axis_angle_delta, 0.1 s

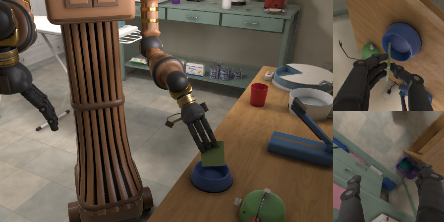R 699 -237 1039, 0 0 -100, 0 100 0, 126, tips 0 -75 145, 23 74 147, 0 74 147, -23 74 147. L 599 281 817, 63 25 -74, -77 36 -53, 1, tips 0 9 143, 23 -9 146, 0 -9 146, -23 -9 146. Camera 1396 -111 1403, -84 27 -47, 30 95 0

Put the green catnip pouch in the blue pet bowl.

right position: 0.0 0.0 0.0
left position: 0.1 -0.2 0.0; rotation: 0.22 0.29 -0.93 0.7; gripper: 0.0; thumb: 0.0 -0.7 -0.3; index: 0.0 0.4 -0.2; middle: 0.0 0.6 -0.3; ring: 0.0 0.5 -0.2
